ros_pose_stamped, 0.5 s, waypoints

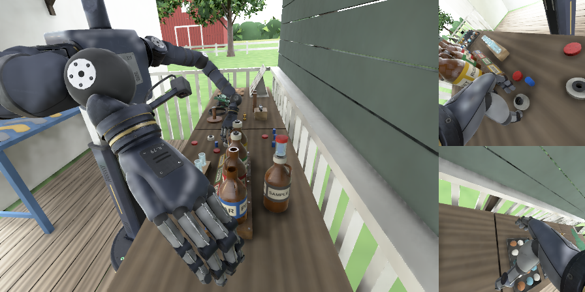R 631 -440 347, 0 0 -100, 95 -30 0, 96, tips 15 -26 115, 21 120 115, 4 120 116, -13 121 113, -28 116 93. L 350 389 53, 0 0 -100, 7 100 0, 51, tips 15 -14 124, 24 -80 125, 7 -80 126, -10 -40 66, -21 -39 60. Base. Camera 752 -597 583, -37 80 -48, 92 39 -6
right_pose: {position: {x: 0.6306, y: -0.4405, z: 0.3472}, orientation: {x: -0.807, y: -0.591, z: -0.002, w: 0.000}}
right_gripper: {position: 0.0960}
right_thumb: {thumb_x: 0.0147, thumb_y: -0.0259, thumb_z: 0.1150}
right_index: {index_x: 0.0212, index_y: 0.1201, index_z: 0.1150}
right_middle: {middle_x: 0.0039, middle_y: 0.1202, middle_z: 0.1165}
right_ring: {ring_x: -0.0126, ring_y: 0.1210, ring_z: 0.1129}
right_little: {little_x: -0.0281, little_y: 0.1160, little_z: 0.0933}
left_pose: {position: {x: 0.3503, y: 0.3894, z: 0.0530}, orientation: {x: 0.033, y: 0.999, z: 0.002, w: 0.002}}
left_gripper: {position: 0.0514}
left_thumb: {thumb_x: 0.0147, thumb_y: -0.0138, thumb_z: 0.1244}
left_index: {index_x: 0.0238, index_y: -0.0801, index_z: 0.1252}
left_middle: {middle_x: 0.0066, middle_y: -0.0803, middle_z: 0.1256}
left_ring: {ring_x: -0.0097, ring_y: -0.0399, ring_z: 0.0657}
left_little: {little_x: -0.0211, little_y: -0.0389, little_z: 0.0596}
base: {forward: 0.0000, left: 0.0000, turn_left: 0.000}

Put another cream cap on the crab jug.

right_pose: {position: {x: 0.6307, y: -0.4406, z: 0.3470}, orientation: {x: -0.807, y: -0.591, z: -0.002, w: 0.000}}
right_thumb: {thumb_x: 0.0147, thumb_y: -0.0261, thumb_z: 0.1149}
right_index: {index_x: 0.0211, index_y: 0.1201, index_z: 0.1150}
right_middle: {middle_x: 0.0039, middle_y: 0.1202, middle_z: 0.1164}
right_ring: {ring_x: -0.0126, ring_y: 0.1212, ring_z: 0.1129}
right_little: {little_x: -0.0283, little_y: 0.1174, little_z: 0.0925}
left_pose: {position: {x: 0.3491, y: 0.3882, z: 0.0183}, orientation: {x: 0.033, y: 0.999, z: 0.002, w: 0.001}}
left_gripper: {position: 0.0517}
left_thumb: {thumb_x: 0.0146, thumb_y: -0.0143, thumb_z: 0.1246}
left_index: {index_x: 0.0238, index_y: -0.0795, index_z: 0.1252}
left_middle: {middle_x: 0.0066, middle_y: -0.0805, middle_z: 0.1256}
left_ring: {ring_x: -0.0098, ring_y: -0.0400, ring_z: 0.0659}
left_little: {little_x: -0.0209, little_y: -0.0389, little_z: 0.0592}
base: {forward: -0.0001, left: 0.0000, turn_left: 0.000}
